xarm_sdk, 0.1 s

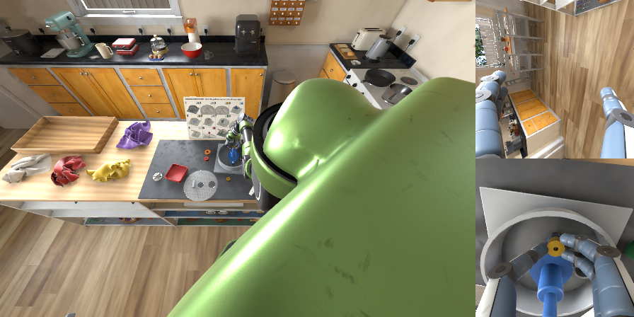R 492 -585 71, -1 -1 -100, -70 -71 1, 15, tips 0 -17 145, 12 16 146, -12 15 146. L 408 408 267, 71 41 -57, -49 -28 -82, 126, tips 0 75 145, 12 -74 147, -12 -74 147. Base. Head -54 56. Camera 75 -58 922, 33 -45 -83, -81 -59 0
right.set_servo_cartesian([492.1, -584.6, 71.2, 179.2, -0.3, -44.6])
right.set_gripper_position(104)
right.move_thumb(0.0, -16.9, 144.7)
right.move_index(11.5, 15.7, 145.7)
right.move_middle(-11.5, 15.3, 146.0)
left.set_servo_cartesian([407.7, 407.7, 266.6, -124.7, 0.1, -60.0])
left.set_gripper_position(850)
left.move_thumb(0.0, 75.2, 145.4)
left.move_index(11.5, -74.1, 146.5)
left.move_middle(-11.5, -74.1, 146.5)
base.move(0.0, 0.0, 0.0)
head.move(-53.8, 55.8)

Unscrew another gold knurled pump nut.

right.set_servo_cartesian([491.2, -584.0, 72.1, 179.9, 0.0, -8.4])
right.set_gripper_position(2)
right.move_thumb(0.0, -8.5, 141.7)
right.move_index(11.5, 11.6, 144.8)
right.move_middle(-11.5, 10.2, 144.1)
left.set_servo_cartesian([407.7, 407.6, 266.7, -124.7, 0.1, -60.0])
base.move(-0.1, 0.0, 0.0)
